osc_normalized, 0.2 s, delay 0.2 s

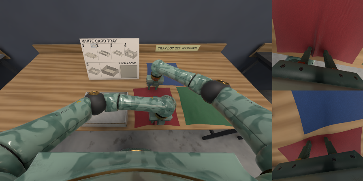R 558 -125 14, 1 1 -100, -1 -100 -1, 44. L 306 -123 13, -1 0 -100, 0 -100 0, 41. Base. Head 0 54. Camera 137 0 570, 58 0 -81, 0 -100 0

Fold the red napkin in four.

[0.004, 0.005, 0.000, -0.003, 0.012, 0.000, 0.34, 0.000, 0.000, 0.000, 0.000, 0.000, 0.000, 0.38, 0.000, 0.000, 0.000, 0.000, 0.000]
